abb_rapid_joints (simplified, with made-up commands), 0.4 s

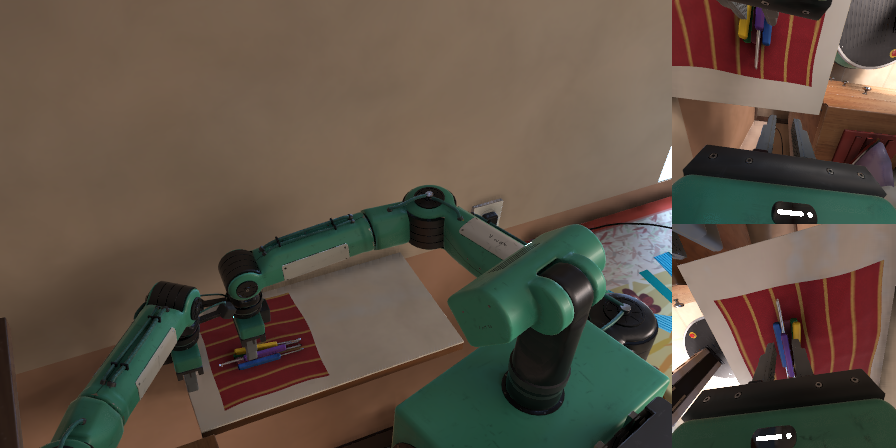R joints 89 1 -96 73 91 -84 1, 606 111 49, 1 -1 -100, 95 -31 1, 24. L joints 94 48 -99 101 92 -83 -55, 595 249 72, 0 -1 -100, -95 32 -1, 23. Torso joints 587. Camera -227 563 1184, 59 -48 -65, -63 -78 1
T_ROB_R: MoveAbsJ [89.4,0.7,-96.4,73.3,90.6,-83.7,0.9], v10, fine, tool0;
T_ROB_R: g_MoveTo 23.9;
T_ROB_L: MoveAbsJ [94.3,47.6,-99.3,101.2,91.6,-82.8,-55.2], v10, fine, tool0;
T_ROB_L: g_MoveTo 23.0;
Set_torso [586.7];

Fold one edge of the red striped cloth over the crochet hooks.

T_ROB_R: MoveAbsJ [91.0,8.8,-96.3,93.3,90.0,-84.0,12.8], v300, fine, tool0;
T_ROB_L: MoveAbsJ [93.5,45.0,-99.6,107.4,90.1,-81.9,-46.4], v150, fine, tool0;
Set_torso [591.1];
